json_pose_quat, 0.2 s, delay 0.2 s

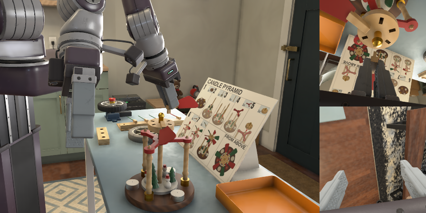R 322 -439 304, 15 -47 -87, 49 -73 48, 94. L 407 -53 267, 27 37 -89, -74 67 6, 11. Base. Camera 512 -824 459, -17 95 -26, 98 18 2
{"right": {"position": [0.322, -0.439, 0.304], "rotation": [0.255, 0.930, 0.263, 0.009], "gripper": 0.094}, "left": {"position": [0.407, -0.053, 0.267], "rotation": [0.201, -0.386, 0.892, 0.118], "gripper": 0.011}, "base": [0.000, 0.000, 0.000]}

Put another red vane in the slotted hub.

{"right": {"position": [0.323, -0.439, 0.304]}, "left": {"position": [0.406, -0.053, 0.258], "gripper": 0.000}, "base": [0.000, 0.000, -0.001]}
